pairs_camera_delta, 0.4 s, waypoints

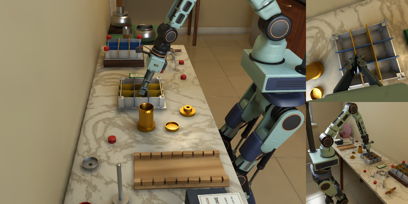R -47 -52 1315, -37 80 47, -7 -53 85, 2. Base. Camera 704, 1 -85 -53

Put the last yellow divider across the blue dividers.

position x=+0 y=+1 z=+1 rotation rx=+0.0 ry=-0.1 rz=+0.1 grip=+16 | base forward=+0 left=+0 turn_left=+0.0
